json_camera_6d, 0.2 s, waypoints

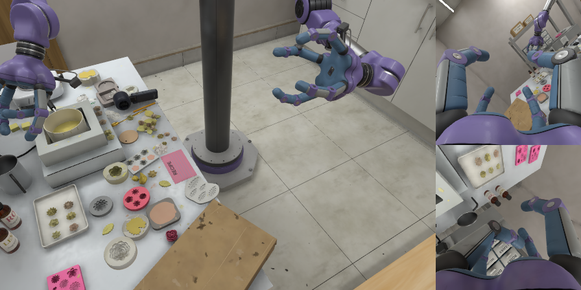R -486 -34 733, -16 99 0, -45 -7 -89, 0, tips 0 31 133, 50 0 179, 0 48 179, -50 0 179. L 165 -174 681, -95 0 -33, -22 -72 66, 113, tips 0 66 179, 67 0 179, 0 -67 179, -67 0 179. Camera 765, 0 -69 -73
{"right": {"position": [-0.486, -0.034, 0.733], "rotation": [0.880, 0.148, -0.451, -0.445, -0.070, -0.893], "gripper": 0.000, "thumb": [0.000, 0.031, 0.133], "index": [0.050, 0.000, 0.179], "middle": [0.000, 0.048, 0.179], "ring": [-0.050, 0.000, 0.179]}, "left": {"position": [0.165, -0.174, 0.681], "rotation": [0.236, -0.693, -0.681, -0.224, -0.721, 0.656], "gripper": 0.113, "thumb": [0.000, 0.066, 0.179], "index": [0.067, 0.000, 0.179], "middle": [0.000, -0.067, 0.179], "ring": [-0.067, 0.000, 0.179]}}

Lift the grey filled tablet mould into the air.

{"right": {"position": [-0.490, -0.031, 0.740], "rotation": [0.878, 0.147, -0.454, -0.444, -0.099, -0.890], "gripper": 0.000, "thumb": [0.000, 0.031, 0.133], "index": [0.049, 0.000, 0.179], "middle": [0.000, 0.048, 0.179], "ring": [-0.049, 0.000, 0.179]}, "left": {"position": [0.164, -0.175, 0.681], "rotation": [0.236, -0.693, -0.681, -0.224, -0.721, 0.656], "gripper": 0.113, "thumb": [0.000, 0.067, 0.179], "index": [0.066, 0.000, 0.179], "middle": [0.000, -0.066, 0.179], "ring": [-0.066, 0.000, 0.179]}}
